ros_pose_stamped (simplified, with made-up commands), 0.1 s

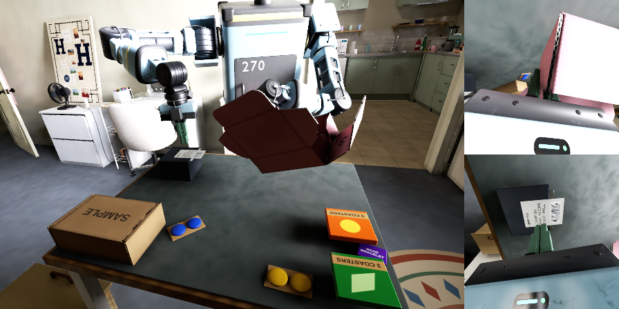R 384 -343 142, 4 4 -100, 14 99 4, 0. L 476 -103 119, 67 -26 -70, 68 59 43, 8. Base. Camera 1116 -242 419, -90 7 -43, 10 99 -6
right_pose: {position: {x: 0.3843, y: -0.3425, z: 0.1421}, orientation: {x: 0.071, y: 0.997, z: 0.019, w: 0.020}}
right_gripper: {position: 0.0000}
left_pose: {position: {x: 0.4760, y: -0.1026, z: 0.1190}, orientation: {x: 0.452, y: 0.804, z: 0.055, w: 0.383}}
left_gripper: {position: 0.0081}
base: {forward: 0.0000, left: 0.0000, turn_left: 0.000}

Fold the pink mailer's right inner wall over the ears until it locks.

right_pose: {position: {x: 0.3842, y: -0.3425, z: 0.1422}, orientation: {x: 0.071, y: 0.997, z: 0.019, w: 0.020}}
right_gripper: {position: 0.0050}
left_pose: {position: {x: 0.4783, y: -0.1146, z: 0.1139}, orientation: {x: 0.356, y: 0.846, z: 0.009, w: 0.396}}
left_gripper: {position: 0.0005}
